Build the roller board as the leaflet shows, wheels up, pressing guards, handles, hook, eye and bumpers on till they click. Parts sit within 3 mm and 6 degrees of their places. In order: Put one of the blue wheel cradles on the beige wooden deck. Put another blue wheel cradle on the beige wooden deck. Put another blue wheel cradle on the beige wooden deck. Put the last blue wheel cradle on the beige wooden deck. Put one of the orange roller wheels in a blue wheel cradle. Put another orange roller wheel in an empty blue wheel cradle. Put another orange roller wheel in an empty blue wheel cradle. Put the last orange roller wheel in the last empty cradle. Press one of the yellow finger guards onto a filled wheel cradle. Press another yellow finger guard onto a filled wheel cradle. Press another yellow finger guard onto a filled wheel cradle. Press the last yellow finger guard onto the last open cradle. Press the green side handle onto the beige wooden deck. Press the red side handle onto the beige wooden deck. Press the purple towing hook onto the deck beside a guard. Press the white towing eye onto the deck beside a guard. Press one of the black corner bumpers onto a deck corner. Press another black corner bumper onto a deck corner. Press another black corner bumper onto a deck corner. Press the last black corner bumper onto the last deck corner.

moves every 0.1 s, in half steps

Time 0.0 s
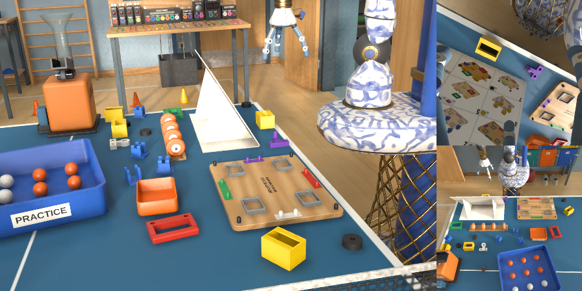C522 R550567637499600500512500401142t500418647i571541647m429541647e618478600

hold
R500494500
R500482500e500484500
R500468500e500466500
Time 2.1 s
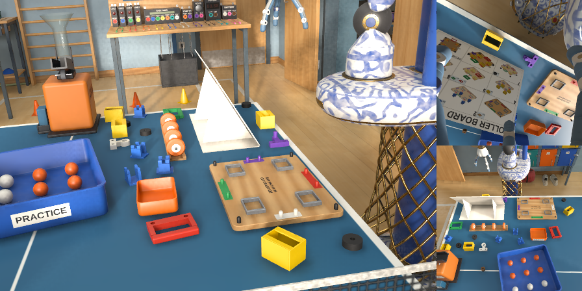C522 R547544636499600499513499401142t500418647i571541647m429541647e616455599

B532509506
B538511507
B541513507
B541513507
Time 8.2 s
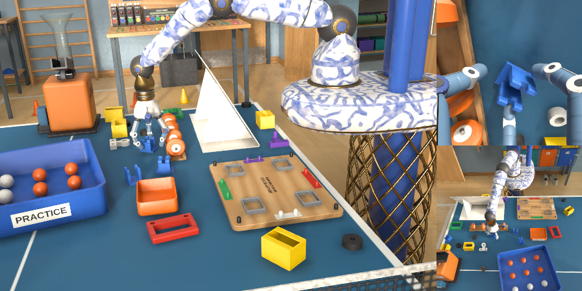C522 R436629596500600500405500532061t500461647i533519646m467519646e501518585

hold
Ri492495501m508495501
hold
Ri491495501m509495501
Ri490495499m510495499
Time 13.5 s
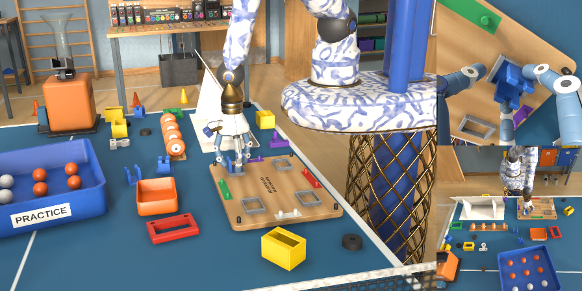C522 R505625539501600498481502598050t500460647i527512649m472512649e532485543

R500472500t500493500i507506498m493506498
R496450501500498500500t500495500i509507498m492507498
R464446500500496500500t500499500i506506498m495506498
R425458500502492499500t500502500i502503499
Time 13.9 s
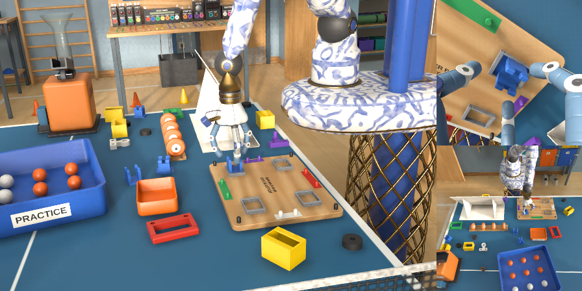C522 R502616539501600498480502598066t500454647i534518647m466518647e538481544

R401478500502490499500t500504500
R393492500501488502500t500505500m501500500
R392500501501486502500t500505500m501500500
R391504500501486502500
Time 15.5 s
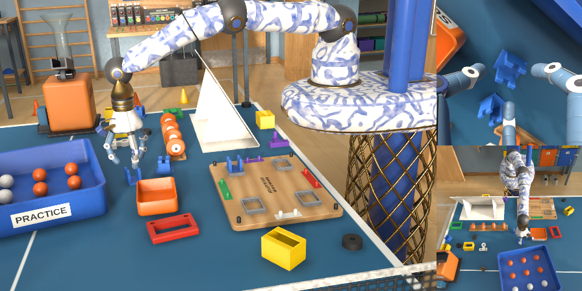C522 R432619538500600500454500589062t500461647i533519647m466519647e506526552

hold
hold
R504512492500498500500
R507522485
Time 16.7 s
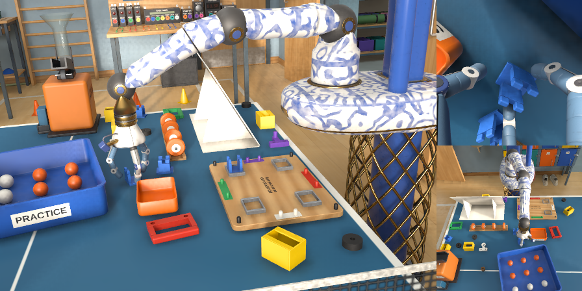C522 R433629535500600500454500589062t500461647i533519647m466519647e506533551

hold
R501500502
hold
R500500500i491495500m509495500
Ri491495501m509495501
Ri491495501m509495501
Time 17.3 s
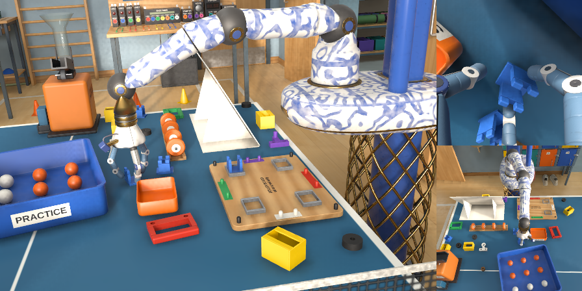C522 R433629535500600500454500589053t500461647i528516647m472516647e506533551

Ri491494500m510495500
Ri489494498m511494499
Ri488494497m512494498
Ri488496497m512496497
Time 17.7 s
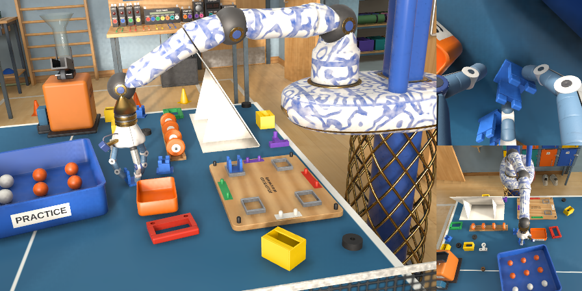C522 R433629536500600500454500589047t500461647i525511648m475511649e506532551

Ri488498497m512498497
hold
Ri488499497
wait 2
R502474499
R507444495500502500500
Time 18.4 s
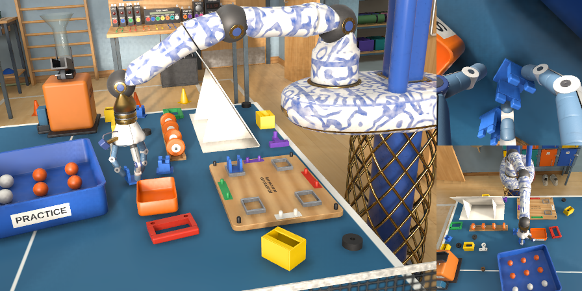C522 R434627535500600500454500589047t500461647i525511649m475511649e506531551

R525422483499504498500
R547420470498508497500
R570440454497508495500
R586466446498510494500
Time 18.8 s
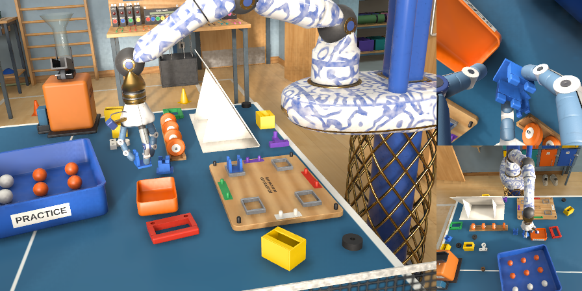C522 R445611528502600498458503591047t500461647i525511649m475511649e513513546

R595488440498510494500
R596498439498510494500
R595502440498512494500
R593504441498512494500e551470461
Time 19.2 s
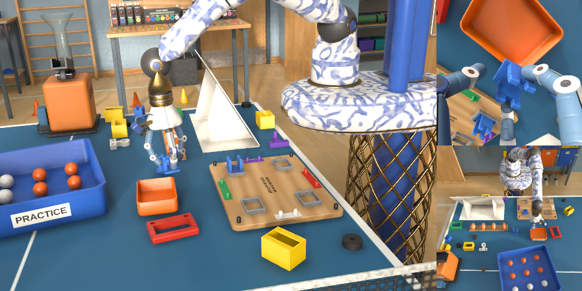C522 R466611515505600496466505594047t500461647i525511649m475511649e524501538

R595504440497512492500
R595504440499512491500
R594504438498510494500
R595504440498510494500
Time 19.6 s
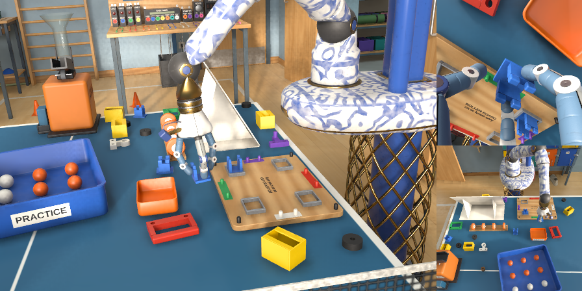C522 R486612502509599494474508596047t500461647i525511649m475511649e535496530

R595502440498510494500
R595504440498510494500
R594508438498508494500
R589512442498506494500
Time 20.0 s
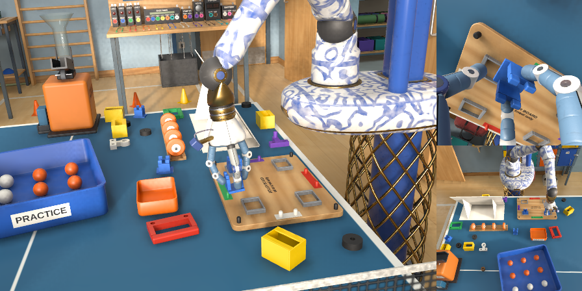C522 R507614490513599492481510598047t500461647i525511649m475511649e545493525

R569518455499504496500
R547522470
R524516486
hold
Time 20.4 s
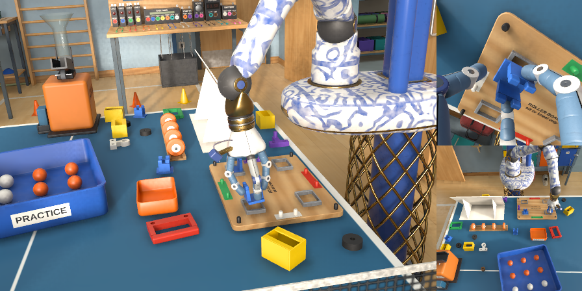C522 R516617484514599492483510598047t500461647i525511649m475511649e550494521

hold
hold
R502510506
R505520514502500499500
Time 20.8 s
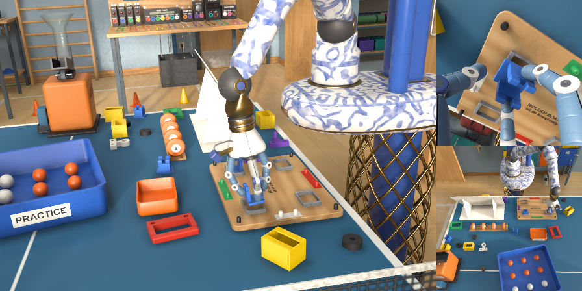C522 R516618485514599492483510598047t500461647i525511649m475511649e550494521

R495520518
R486516515
R491514508503500505500
R503514501506500513500
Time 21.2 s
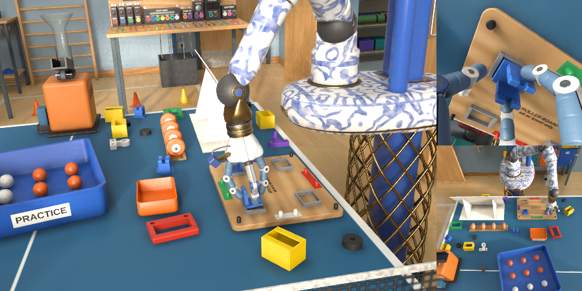C522 R515622488512599494483508598046t500461647i524510649m474510649e548497521

R508514494511500519500
R508516494511500519500
R507510495506500513500
hold
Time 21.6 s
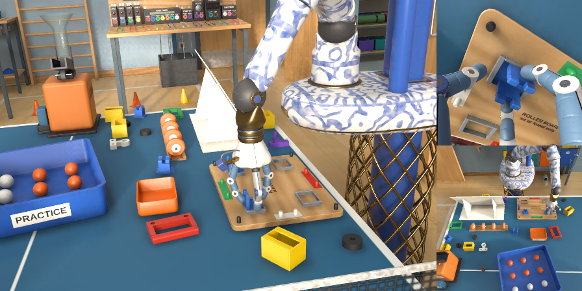C522 R516625487501600500483500598046t500461647i525511649m475511649e556498516

R500502500501500502500
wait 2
Ri492499498m509499498
Ri497500499m503500499
Rt500499500i501500500m499500500
Rt500498500i501501500m499501500
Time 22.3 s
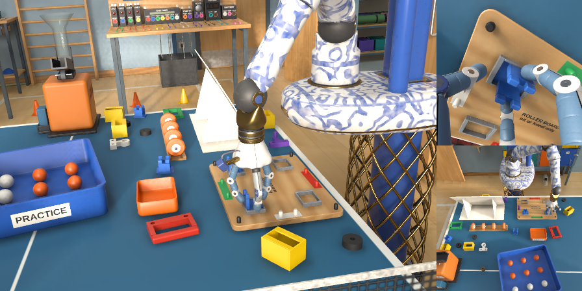C522 R516625487501600500483500598048t500461647i526511649m473511649e557498515

Rt500497500i501501500m499501500
R500494500t500497500i502502500m498502500
R500470500t500494500i505504499m495504499
R496448505500496500500i508507498m493507498
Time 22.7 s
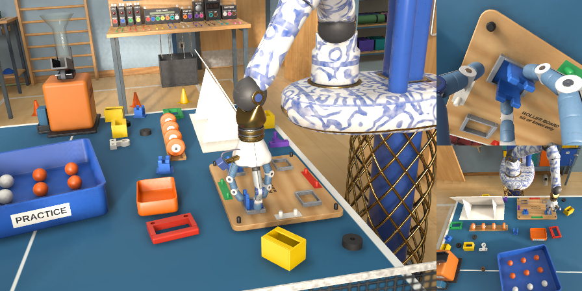C522 R516622487501600500483500598055t500457647i528513648m471513649e558497516

R475446531500484500500t500498500i507507498m494507498
R453458556500470500500t500502500i504505499m497504499
R443476568499462498500t500504500i501502500
R443490568500462500500t500504500
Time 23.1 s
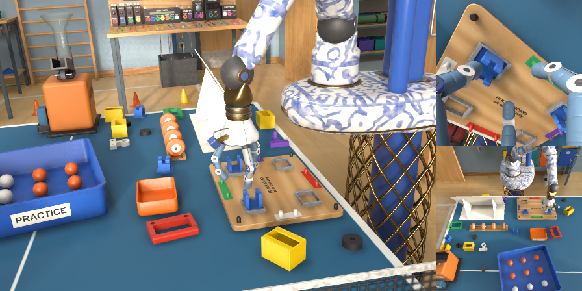C522 R509614495500600500468500595066t500455647i534519647m466519647e552489524

R446498563500462500500t500504500m501500500
R449500559500462500500t500504500
R452502557502460499500
R453502556500460500500
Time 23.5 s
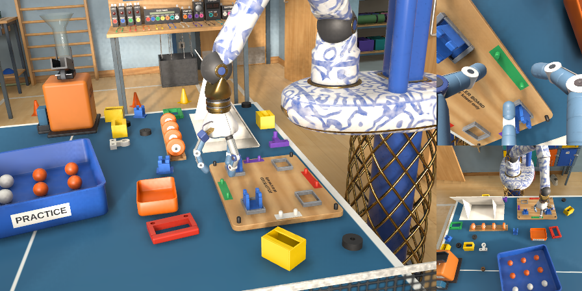C522 R496613509501600500439500579062t500461647i534519647m466519647e542488532

R454502553500462500500
R454500553500462500500
R454502553500462500500
R454502553500462500500
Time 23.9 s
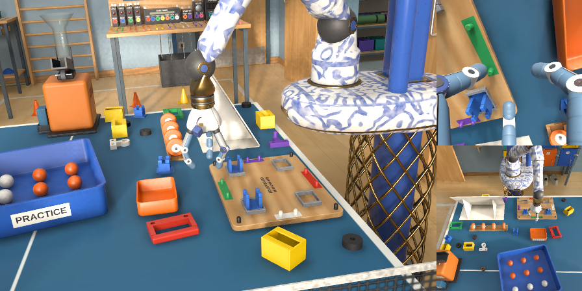C522 R486614521501600500419501559062t500461647i534519647m467519647e533488540

R454502553500462500500
R454500553500462500500
R452500554500460500500
R452502557500460500500
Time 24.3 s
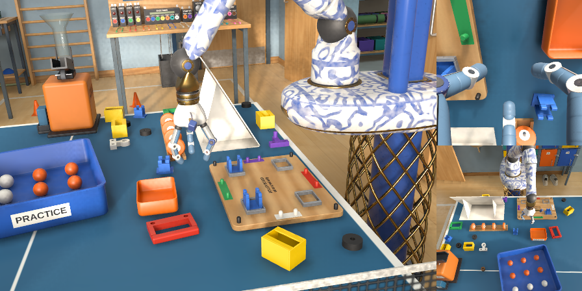C522 R475614532501600500406501533062t500461647i534519647m467519647e525489549

R450504561498462501500
R445504564498462501500
R439504571500462500500
R438510572500464500500
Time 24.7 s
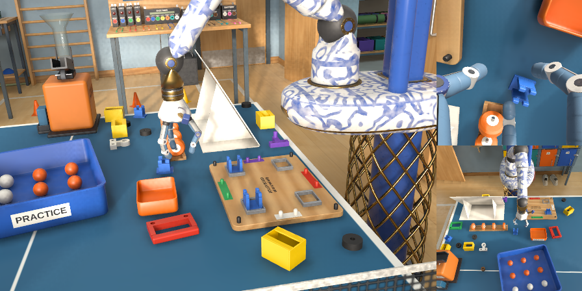C522 R463615546501600500400501505062t500461647i534519647m467519647e517493560

R449518559501474502500
R466522543501488502500
R483514521500496500500
R493504507
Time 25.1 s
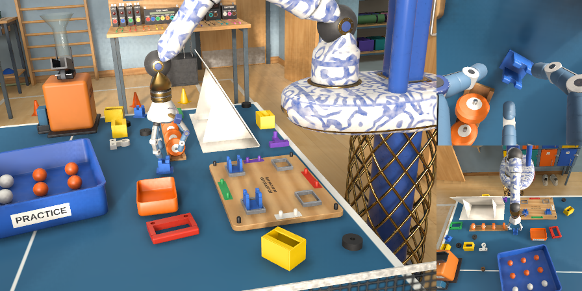C522 R455619555501600500400501492062t500461647i534519647m467519647e512498566

hold
hold
R503510491501502502500
R504518485
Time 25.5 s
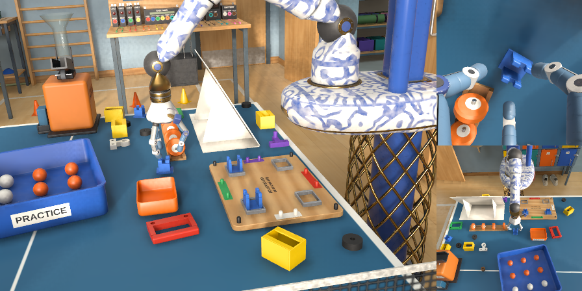C522 R455619555500600500400500492062t500461647i534519647m467519647e511499565

R504526488
R501528497
R501526502
R500522500
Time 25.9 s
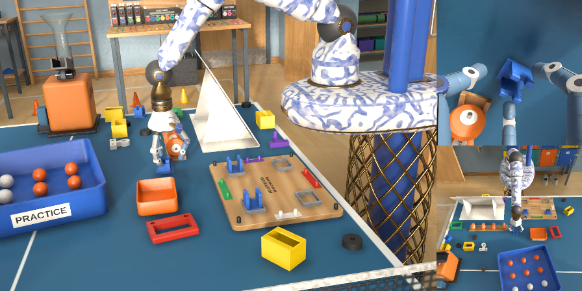C522 R456625553500600500400500493062t500461647i534519647m467519647e510503564

R500518500
R500514500
R500506500
hold
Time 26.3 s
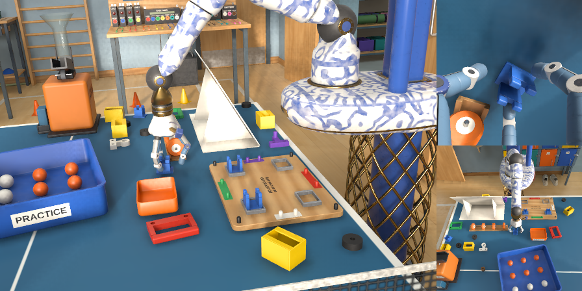C522 R456628553500600500400500493062t500461647i534519647m467519647e509505564

hold
Ri490495501m510495501
R500500500
Ri490494500m510494500
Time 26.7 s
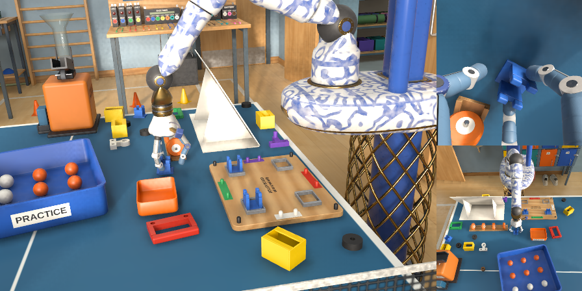C522 R456628553500600500400500493051t500461647i527515648m474515648e509505564

Ri490494499m509495499
Ri488494498m513493497
hold
Ri489498497m513497496
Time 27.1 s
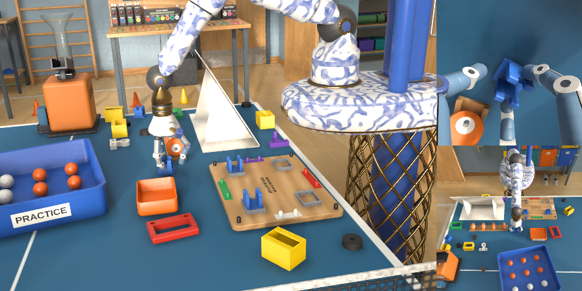C522 R456628553500600500400500493046t500461647i525511649m475510649e509505564

Rm512499497
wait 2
R509476492500494500500
R519454478500488500500
R540452449502474499500
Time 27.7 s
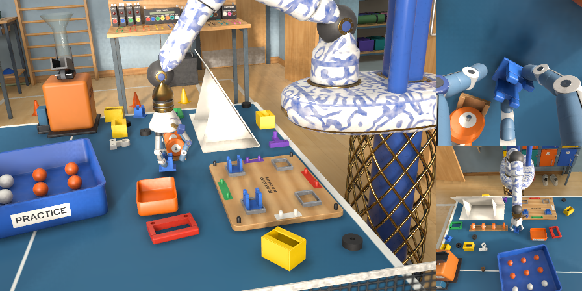C522 R457624551500600500401500489046t500461647i525511649m475511649e511500563

R562468421503462498500
R577482411504454495500
R583488416504450495500
R589490425503446493500
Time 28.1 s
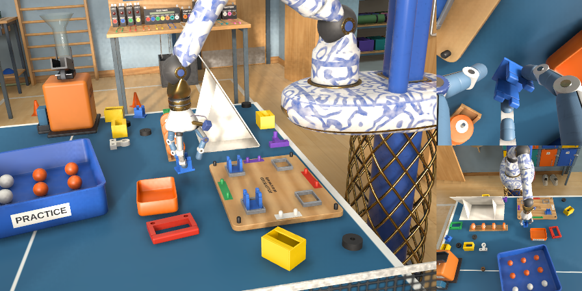C522 R473619534501600503409502458046t500461647i525511649m475511649e519493554

R598492431502442492500
R601492438502440492500
R604492443502440492500
R608492448502438492500
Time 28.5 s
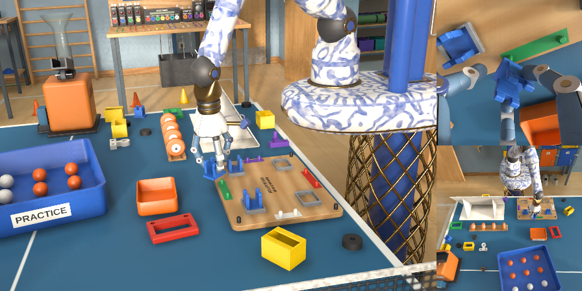C522 R495617521504600506436507423046t500461647i525511649m475511649e527487548

R608490453500438490500
R609490454500440490500
R610492456500444490500
R610492456500446490500
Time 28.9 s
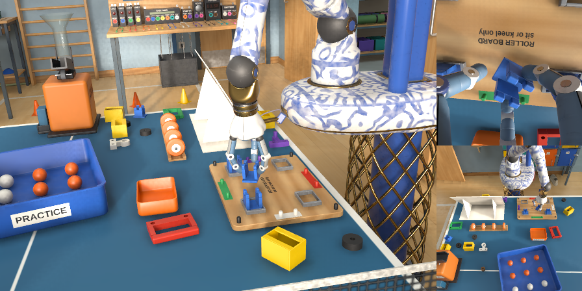C522 R519615511507599509476510403046t500461647i525511649m475511649e536483543

R610492456499448491500
R610496456499454491500
R607500458499460491500
R585508469500474493500
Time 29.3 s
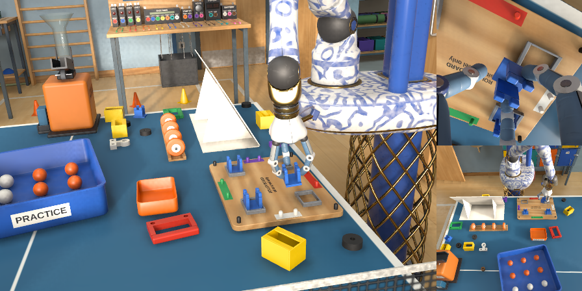C522 R542614502509599511512510401046t500461647i525511649m475511649e543482536

R560516478499486496500
R529514490
R509504496
hold
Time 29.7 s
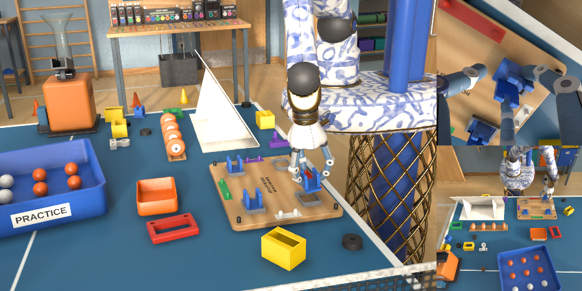C522 R551617499510599512518510402046t500461647i525511649m475511649e546484532

hold
R493512493
R490522485503498501500
R486522480
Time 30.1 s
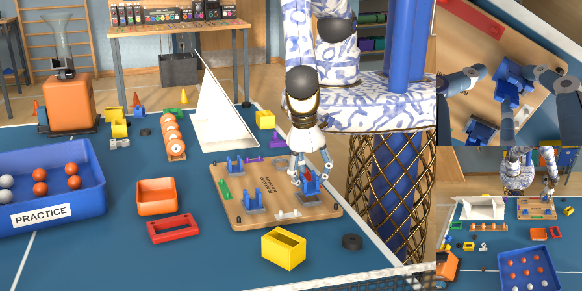C522 R550619498510599513518511402046t500461647i525511649m475511649e545486531

R486516480
R493514490493500505500
R501514502488500511500
R506514508483500514500
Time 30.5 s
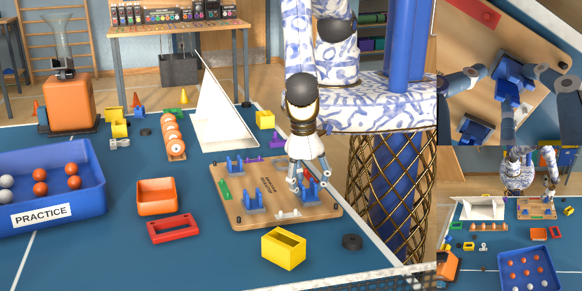C522 R548623496507599509518508402046t500461647i527510649m477510648e546488528

R508514509483502514500
R506508505490500510500
R504502502496500505500
hold
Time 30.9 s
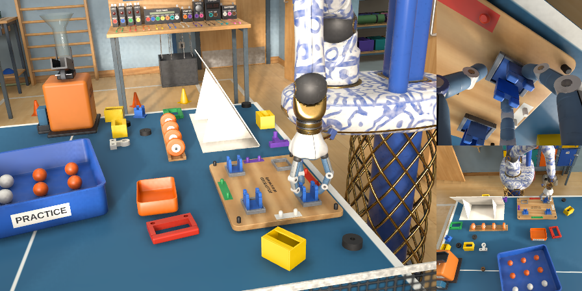C522 R549624497500600501518501402046t500461647i527511649m476510649e553486526

hold
Ri491499498m508499498
Ri497500499m503500499
Rt500499500i501500500m499500500
Rt500498500i501501500m499501500
Rt500497500i502501500m499501500
R500496500t500497500i502502500m498502500
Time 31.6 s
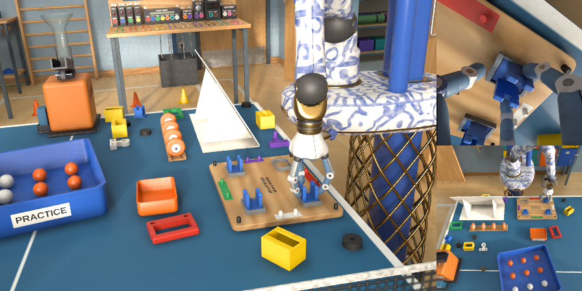C522 R549624497499600501518501402051t500459647i529511649m474511649e553486526

R498474501t500495500i505504499m495504499
R498452501t500495500i507507499m492507499
R501444502t500498500i505507498m492507498
R500450500t500502500i502505499m496505499
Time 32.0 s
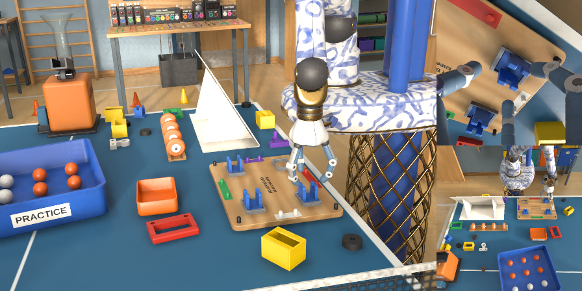C522 R549615497499600501518501402065t500455647i534518647m467517647e554480532

R500470500t500504500i500502499
Rt500504500
Rt500504500i499500500
R500500500t500503500
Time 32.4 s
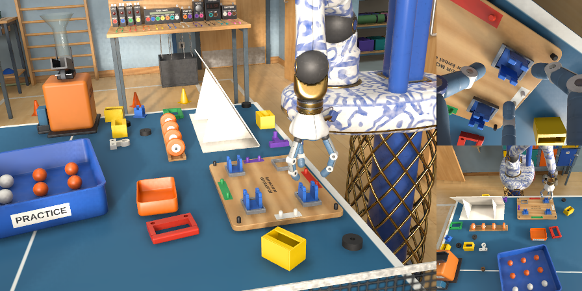C522 R549612497499600501518501402063t500459647i534519647m466519647e554478534

B500499500
B500491500
Rt500501500 B499478500
B499465501
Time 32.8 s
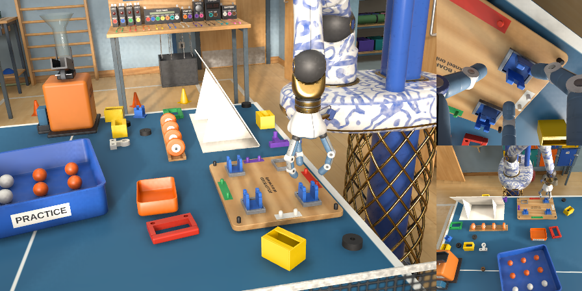C522 R548613502500600501518501402061t500461647i534519647m466519647e553478539

B499459501
B499461500
B499472500
B500487500
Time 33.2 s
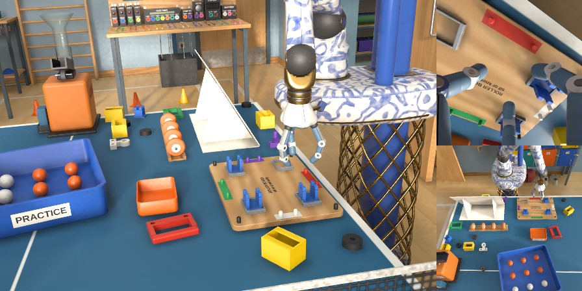C522 R546612517500600501518501402061t500461647i533519647m466519647e551478554

B500493500
B500489500
B499478500
B499467500
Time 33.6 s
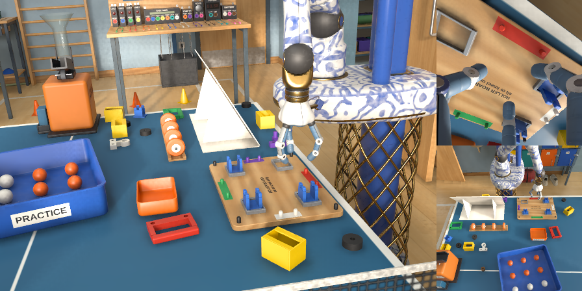C522 R545612523500600501518501402061t500461647i533519647m466519647e550478559

B499459500
B499452500
B498447500
B498443501
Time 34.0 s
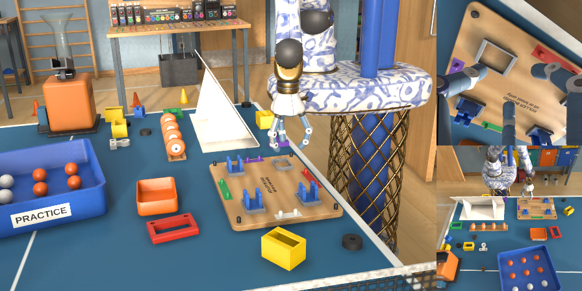C522 R543613541500600501518501402061t500461647i533519647m466519647e547478579

B498440501
B498439500
B498439500
B498442500
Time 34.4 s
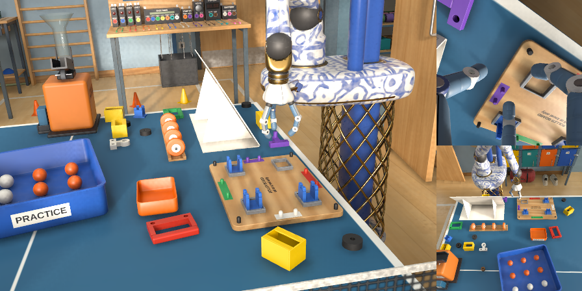C522 R539612570500600501518501402061t500461647i533519647m466519647e544478604

B499446500
B499452500
B499458500
B499466500
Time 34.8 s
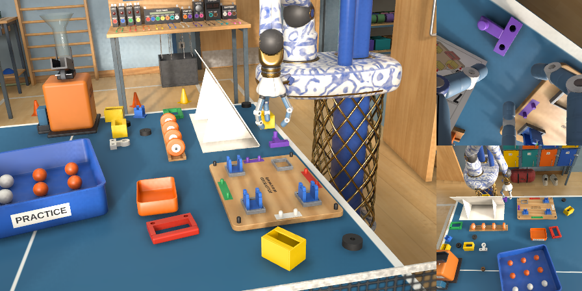C522 R536612590500600501518501402061t500461647i533519647m466519647e541478625

B499475500
B499485500
hold
hold
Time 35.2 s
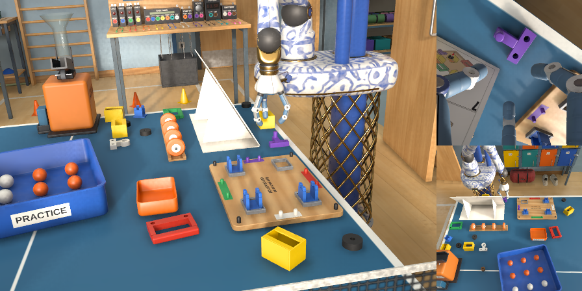C522 R535612595500600501518501402061t500461647i533519647m466519647e540478633

hold
hold
R501494502
R500472500500504500500
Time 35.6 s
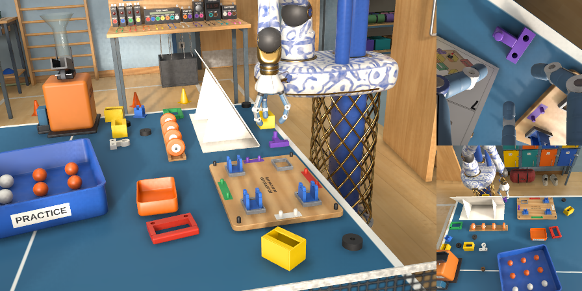C522 R535611595500600501518501402061t500461647i533519647m466519647e540478633

R500444500500508500500
R498414501500514500500
R498396501500518500500
R498386501500520500500
